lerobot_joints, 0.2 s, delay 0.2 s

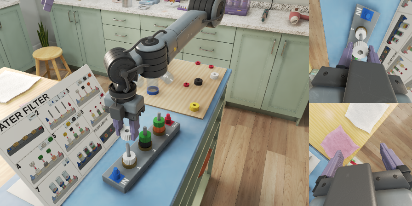R joints -8 2 12 128 23 -92 -17, 430 -382 353, 46 -14 -88, -29 -96 0, 94. L joints 22 7 10 63 -35 -86 46, 542 326 158, -1 0 -100, 40 -92 0, 38. Torso joints 758. Base. Camera 839 780 638, -54 -61 -58, -74 67 -1
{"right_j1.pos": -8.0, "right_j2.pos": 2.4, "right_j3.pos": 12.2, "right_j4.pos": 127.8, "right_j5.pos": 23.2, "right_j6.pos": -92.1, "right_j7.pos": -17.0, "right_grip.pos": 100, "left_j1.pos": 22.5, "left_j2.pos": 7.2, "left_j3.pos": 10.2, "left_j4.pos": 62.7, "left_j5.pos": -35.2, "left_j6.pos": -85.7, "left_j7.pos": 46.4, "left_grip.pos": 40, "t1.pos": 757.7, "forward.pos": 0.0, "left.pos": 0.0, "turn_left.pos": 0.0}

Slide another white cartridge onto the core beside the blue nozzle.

{"right_j1.pos": -8.0, "right_j2.pos": 2.4, "right_j3.pos": 12.3, "right_j4.pos": 127.8, "right_j5.pos": 23.2, "right_j6.pos": -92.1, "right_j7.pos": -17.0, "right_grip.pos": 100, "left_j1.pos": 23.4, "left_j2.pos": 8.6, "left_j3.pos": 7.6, "left_j4.pos": 58.5, "left_j5.pos": -33.3, "left_j6.pos": -81.6, "left_j7.pos": 46.0, "left_grip.pos": 30, "t1.pos": 757.7, "forward.pos": 0.1, "left.pos": 0.1, "turn_left.pos": 0.0}
